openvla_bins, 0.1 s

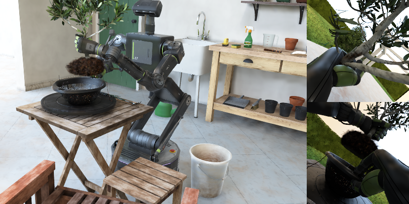R -325 -136 1734, -22 78 -59, -8 -62 -78, 9, tips 15 34 123, 21 52 125, 4 63 125, -13 60 121, -27 54 109. L -397 -331 1590, -62 -36 70, 73 5 68, 0, tips 34 -65 102, 21 -42 64, 5 -40 63, -10 -38 59, -22 -38 55. Camera 1268, 6 -95 -31

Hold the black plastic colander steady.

128 128 128 128 128 128 0 128 128 128 128 128 128 128 128 128 128 128 128 128 128 128 128 128 128 128 129 128 0 128 128 128 128 128 128 128 128 128 128 128 128 128 128 128
